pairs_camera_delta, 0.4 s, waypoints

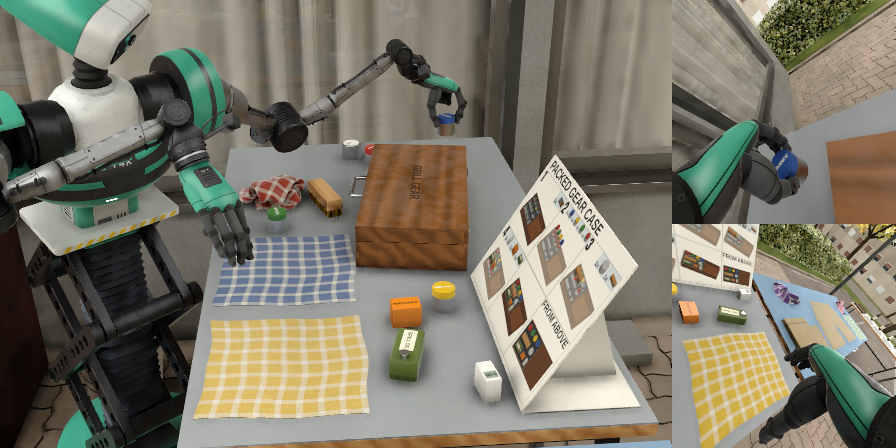R -184 30 1384, 3 89 46, 64 34 -69, 96, tips 15 -12 123, 21 106 124, 4 106 125, -13 107 122, -28 104 102. L 280 -264 2084, 13 87 48, -94 26 -21, 36, tips 16 -19 124, 24 -69 125, 6 -72 125, -10 -43 56, -22 -42 51. Base. Camera 1702, -3 -89 -46

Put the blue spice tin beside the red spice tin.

R: position x=+0 y=+0 z=+0 rotation rx=-0.1 ry=+0.0 rz=+0.0 | L: position x=-76 y=+2 z=+40 rotation rx=+0.1 ry=-3.4 rz=-1.1 grip=-15 thumb thumb_x=+1 thumb_y=-18 thumb_z=-4 index index_x=-1 index_y=+8 index_z=-2 middle middle_x=+0 middle_y=+9 middle_z=-3 ring ring_x=+0 ring_y=+0 ring_z=+0 little little_x=+0 little_y=+0 little_z=+0 | base forward=+0 left=+0 turn_left=+0.0
